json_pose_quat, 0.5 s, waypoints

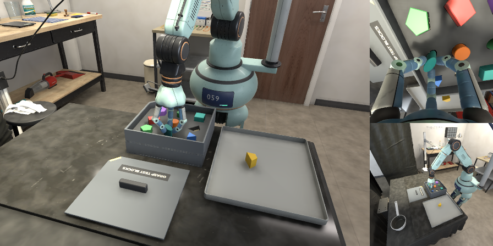R 451 -89 859, 2 -3 -100, -73 68 -4, 20, tips 0 -19 146, 15 9 146, -15 9 146. Base. Camera 1091 143 1280, -83 -23 -51, -29 96 3
{"arm": {"position": [0.451, -0.089, 0.859], "rotation": [0.005, -0.396, 0.918, -0.020], "gripper": 0.020, "thumb": [0.000, -0.019, 0.146], "index": [0.015, 0.009, 0.146], "middle": [-0.015, 0.009, 0.146]}, "base": [0.000, 0.000, 0.000]}

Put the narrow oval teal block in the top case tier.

{"arm": {"position": [0.451, -0.090, 0.847], "rotation": [0.004, -0.397, 0.918, -0.019], "gripper": 0.005, "thumb": [0.000, -0.009, 0.142], "index": [0.008, 0.001, 0.141], "middle": [-0.006, 0.001, 0.141]}}
